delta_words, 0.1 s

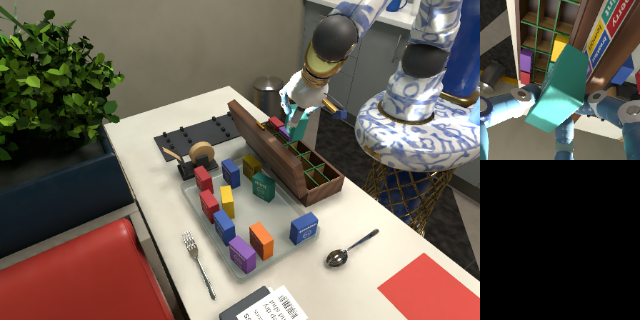R 122 406 635, -13 89 45, -97 -4 -22, 27, tips 0 -29 147, 13 13 143, -12 12 143. Base. Camera 674, -3 66 75, 100 4 0

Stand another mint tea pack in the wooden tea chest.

R right 12 down 40 away 21 tipaway 2 ccw 6 close 15t500510497i497495498m503495498 B500500500
